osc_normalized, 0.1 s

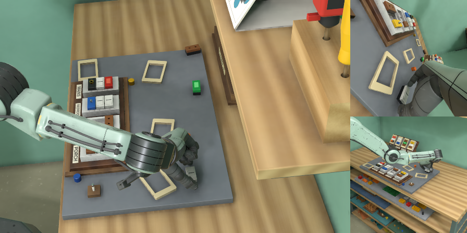R 683 -285 47, 49 -7 -87, 14 99 0, 36, tips 20 18 149, 19 93 150, 8 52 90, -13 49 79. Camera 460 -1171 1071, 16 72 -68, 96 -26 -5

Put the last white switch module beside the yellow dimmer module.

[0.001, -0.001, -0.004, 0.000, 0.000, 0.000, 0.55, 0.000, 0.019, 0.000, 0.000, -0.026, 0.000, 0.000, 0.000, 0.000, 0.000, 0.000, 0.000]
